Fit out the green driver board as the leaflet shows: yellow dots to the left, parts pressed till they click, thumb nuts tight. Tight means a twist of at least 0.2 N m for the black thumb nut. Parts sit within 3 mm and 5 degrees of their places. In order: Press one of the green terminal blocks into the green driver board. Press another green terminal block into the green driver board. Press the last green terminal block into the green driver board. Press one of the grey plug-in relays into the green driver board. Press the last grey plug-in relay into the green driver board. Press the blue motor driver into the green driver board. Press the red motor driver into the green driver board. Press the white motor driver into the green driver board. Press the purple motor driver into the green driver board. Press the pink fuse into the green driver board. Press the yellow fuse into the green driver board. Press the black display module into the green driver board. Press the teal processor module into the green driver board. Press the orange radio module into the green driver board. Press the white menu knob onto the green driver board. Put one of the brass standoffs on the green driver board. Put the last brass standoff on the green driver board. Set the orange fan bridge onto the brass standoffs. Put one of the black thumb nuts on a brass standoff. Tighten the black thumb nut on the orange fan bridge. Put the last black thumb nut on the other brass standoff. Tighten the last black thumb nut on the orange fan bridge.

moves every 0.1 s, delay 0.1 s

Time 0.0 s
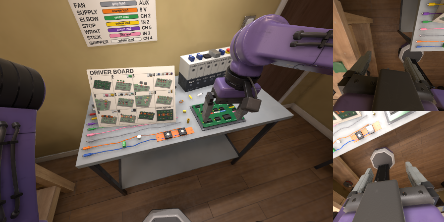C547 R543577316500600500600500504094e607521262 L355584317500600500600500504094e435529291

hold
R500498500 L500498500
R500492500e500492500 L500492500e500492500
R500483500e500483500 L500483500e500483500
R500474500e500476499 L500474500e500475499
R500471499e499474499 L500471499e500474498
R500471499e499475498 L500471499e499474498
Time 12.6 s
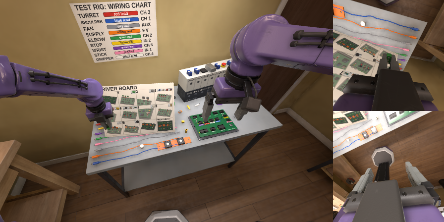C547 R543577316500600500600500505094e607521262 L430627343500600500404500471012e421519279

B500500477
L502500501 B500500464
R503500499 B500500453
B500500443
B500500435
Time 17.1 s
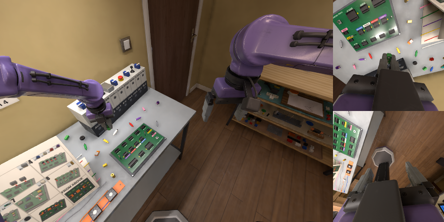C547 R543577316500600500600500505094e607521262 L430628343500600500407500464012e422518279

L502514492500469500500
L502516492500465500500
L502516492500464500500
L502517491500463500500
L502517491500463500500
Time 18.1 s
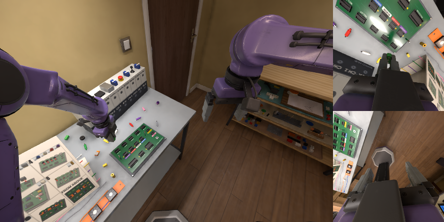C547 R543577316500600500600500505094e607521262 L432643335500600500492500400012e438521284

L502517492500463500500
L502517492500464500500
L502517493500464500500
L502517493500464500500e515511507
L501516495500466500500
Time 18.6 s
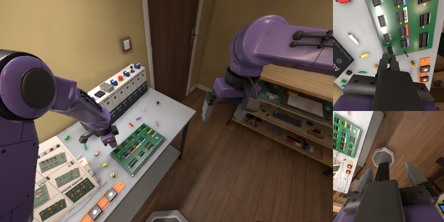C547 R543577316500600500600500505094e607521262 L433651332500600500550500413012e444525288

L501516496500469500500
L500515497500478500500
L500513498500488500500
L500508500500495500500
hold
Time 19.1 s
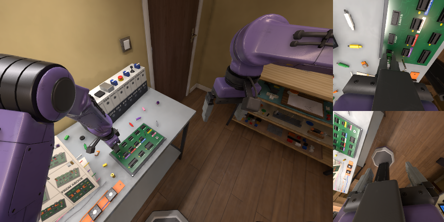C547 R543577316500600500600500505094e607521262 L433658330500600500578500438012e448529291

hold
hold
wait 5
L500501499
L499503499
L499504499
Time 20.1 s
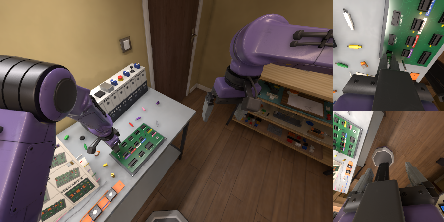C547 R543577316500600500600500505094e607521262 L433658330500600500579500439012e448530291

L500504500
L500504500
L500505500
L500506500
L500506500
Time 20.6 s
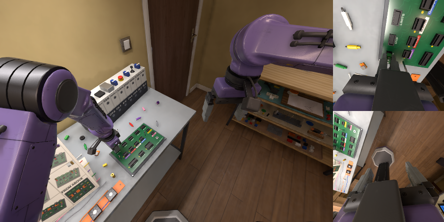C547 R543577316500600500600500505094e607521262 L433660330500600500579500439012e448531293

L500506500
L500506500
hold
hold
L500503500
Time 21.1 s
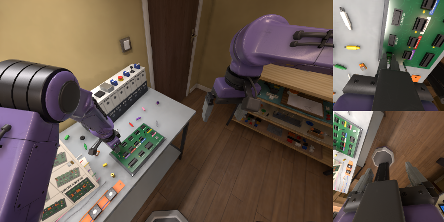C546 R543577316500600500600500505094e607521263 L433661331499600500579500438012e448533294

L500501500
L500500500
L500499500
hold
hold
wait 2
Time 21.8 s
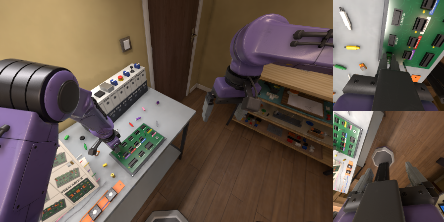C547 R543577316500600500600500505094e607521262 L433661330500600500579500438012e448532293

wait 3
L500499500500500500514
L500499500500500500510
hold
hold
L500496499
L500489500500499499500
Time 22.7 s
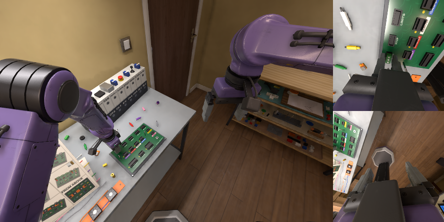C547 R543577316500600500600500505094e607521262 L433661330500600500579500438022e448532293

L498476500501497499500
L495462501501494499500
L488451503501492499507e505472475
L479447505501491499500
L468451509501491499500
